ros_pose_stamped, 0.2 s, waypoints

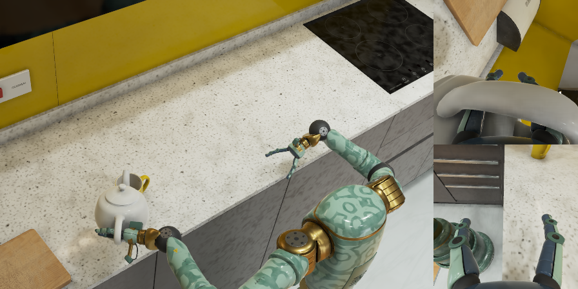R 355 -85 73, 2 90 -44, 100 3 9, 83, tips 0 -50 96, 0 49 97. L 375 531 177, 73 64 -22, -8 41 91, 18, tips 0 20 98, 0 -8 102. Camera -400 984 1508, 47 -49 -73, -61 -78 12
right_pose: {position: {x: 0.3552, y: -0.0846, z: 0.0727}, orientation: {x: -0.576, y: -0.625, z: -0.394, w: 0.350}}
right_gripper: {position: 0.0832}
right_thumb: {thumb_x: 0.0000, thumb_y: -0.0495, thumb_z: 0.0964}
right_index: {index_x: 0.0000, index_y: 0.0490, index_z: 0.0969}
left_pose: {position: {x: 0.3748, y: 0.5309, z: 0.1773}, orientation: {x: 0.186, y: 0.759, z: 0.512, w: 0.357}}
left_gripper: {position: 0.0178}
left_thumb: {thumb_x: 0.0000, thumb_y: 0.0203, thumb_z: 0.0977}
left_index: {index_x: 0.0000, index_y: -0.0084, index_z: 0.1018}

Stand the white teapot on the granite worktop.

right_pose: {position: {x: 0.3550, y: -0.0847, z: 0.0729}, orientation: {x: -0.575, y: -0.625, z: -0.395, w: 0.350}}
left_pose: {position: {x: 0.3755, y: 0.5289, z: 0.1781}, orientation: {x: 0.201, y: 0.761, z: 0.512, w: 0.344}}
left_gripper: {position: 0.0675}
left_thumb: {thumb_x: 0.0000, thumb_y: 0.0355, thumb_z: 0.0957}
left_index: {index_x: 0.0000, index_y: -0.0429, index_z: 0.0988}
